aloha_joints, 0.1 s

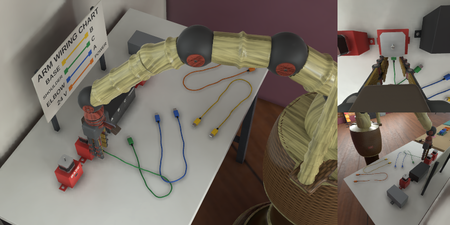R joints -42 57 20 57 0 44 19, 585 504 875, 1 1 -100, 39 -92 0, 36. Torso joints 359. Base. Camera -297 932 2338, 46 -39 -80, -66 -75 -1
[-0.738, 0.995, 0.357, 0.999, -0.001, 0.773, 0.336, 0.27, 0.359, 0.000, 0.000, 0.000]

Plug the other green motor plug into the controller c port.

[-0.737, 0.959, 0.361, 1.024, -0.002, 0.781, 0.344, 0.27, 0.359, 0.000, 0.000, 0.000]
